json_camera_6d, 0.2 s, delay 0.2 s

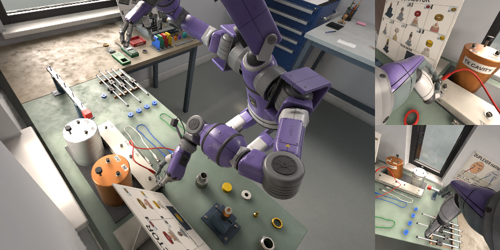R -189 -332 841, -3 76 65, -81 36 -46, 96, tips 15 -12 123, 21 106 124, 4 106 125, -13 107 122. L -105 176 724, -72 50 48, -5 -73 68, 2, tips 18 -34 106, 19 -57 108, 6 -45 62, -10 -43 55. Base. Camera 720, 11 -68 -73
{"right": {"position": [-0.189, -0.332, 0.841], "rotation": [0.581, 0.540, -0.608, -0.813, 0.359, -0.458], "gripper": 0.096, "thumb": [0.015, -0.012, 0.123], "index": [0.021, 0.106, 0.124], "middle": [0.004, 0.106, 0.125], "ring": [-0.013, 0.107, 0.122]}, "left": {"position": [-0.105, 0.176, 0.724], "rotation": [-0.695, -0.461, -0.552, -0.054, -0.732, 0.680], "gripper": 0.002, "thumb": [0.018, -0.034, 0.106], "index": [0.019, -0.057, 0.108], "middle": [0.006, -0.045, 0.062], "ring": [-0.010, -0.043, 0.055]}, "base": [0.000, 0.000, 0.000]}

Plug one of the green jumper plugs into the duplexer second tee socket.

{"right": {"position": [-0.190, -0.332, 0.841], "rotation": [0.581, 0.540, -0.609, -0.813, 0.360, -0.458], "gripper": 0.096, "thumb": [0.015, -0.012, 0.123], "index": [0.021, 0.106, 0.124], "middle": [0.004, 0.106, 0.125], "ring": [-0.013, 0.107, 0.122]}, "left": {"position": [-0.106, 0.174, 0.722], "rotation": [-0.695, -0.462, -0.551, -0.053, -0.731, 0.680], "gripper": 0.000, "thumb": [0.019, -0.041, 0.103], "index": [0.020, -0.049, 0.103], "middle": [0.006, -0.045, 0.062], "ring": [-0.010, -0.043, 0.055]}, "base": [0.000, 0.000, 0.000]}
